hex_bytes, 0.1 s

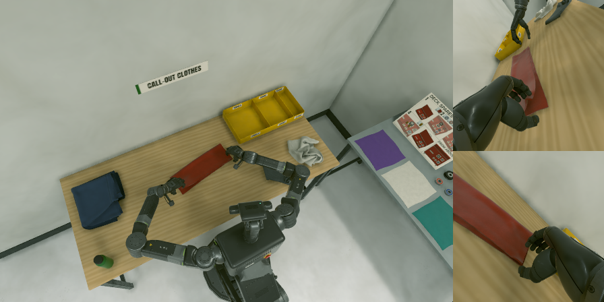R 95 1667 834, -14 98 11, -67 -17 72, 44, tips 14 18 124, 21 77 125, 4 76 125, -13 77 122, -27 79 109. L -230 1672 607, 9 99 10, -69 13 -71, 47, tips 15 -17 125, 21 -78 125, 4 -79 125, -13 -77 121, -27 -80 110. Base. Camera 1736, 3 88 47, 100 -4 0

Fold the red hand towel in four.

7DE80478680582F85789F8008008008008008008008008008008008008008008007B78087AD7EF80484C7C7800800800800800800800800800800800800800800800800800800
